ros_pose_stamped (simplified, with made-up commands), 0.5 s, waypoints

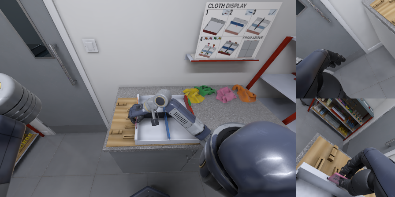R 452 -131 119, 13 4 -99, 48 87 9, 0, tips 14 40 124, 23 52 126, 4 54 125, -10 43 56, -22 41 51. L 357 383 264, 0 0 -100, -94 34 0, 96, tips 15 12 123, 21 -106 124, 4 -106 125, -13 -107 122, -28 -104 102. Base. Head -26 44. Camera 107 -36 645, 64 -32 -70, -44 -90 0
right_pose: {position: {x: 0.4518, y: -0.1314, z: 0.1188}, orientation: {x: 0.249, y: 0.966, z: 0.033, w: 0.057}}
right_gripper: {position: 0.0000}
right_thumb: {thumb_x: 0.0142, thumb_y: 0.0403, thumb_z: 0.1242}
right_index: {index_x: 0.0235, index_y: 0.0521, index_z: 0.1259}
right_middle: {middle_x: 0.0043, middle_y: 0.0537, middle_z: 0.1248}
right_ring: {ring_x: -0.0102, ring_y: 0.0427, ring_z: 0.0559}
right_little: {little_x: -0.0216, little_y: 0.0413, little_z: 0.0512}
left_pose: {position: {x: 0.3566, y: 0.3831, z: 0.2636}, orientation: {x: 0.575, y: -0.818, z: 0.000, w: 0.003}}
left_gripper: {position: 0.0960}
left_thumb: {thumb_x: 0.0151, thumb_y: 0.0120, thumb_z: 0.1231}
left_index: {index_x: 0.0211, index_y: -0.1057, index_z: 0.1242}
left_middle: {middle_x: 0.0040, middle_y: -0.1062, middle_z: 0.1253}
left_ring: {ring_x: -0.0125, ring_y: -0.1069, ring_z: 0.1215}
left_little: {little_x: -0.0281, little_y: -0.1044, little_z: 0.1022}
base: {forward: 0.0000, left: 0.0000, turn_left: 0.000}
head: {pan: -0.459, tilt: 0.772}

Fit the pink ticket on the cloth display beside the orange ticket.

right_pose: {position: {x: 0.4502, y: -0.1309, z: 0.1155}, orientation: {x: 0.249, y: 0.966, z: 0.033, w: 0.057}}
right_thumb: {thumb_x: 0.0215, thumb_y: 0.0764, thumb_z: 0.1042}
right_index: {index_x: 0.0182, index_y: 0.0310, index_z: 0.1150}
right_middle: {middle_x: 0.0047, middle_y: 0.0374, middle_z: 0.1147}
right_ring: {ring_x: -0.0105, ring_y: 0.0422, ring_z: 0.0564}
right_little: {little_x: -0.0208, little_y: 0.0405, little_z: 0.0518}
left_pose: {position: {x: 0.3565, y: 0.3836, z: 0.2634}, orientation: {x: 0.578, y: -0.816, z: 0.001, w: -0.001}}
base: {forward: 0.0004, left: -0.0003, turn_left: 0.000}
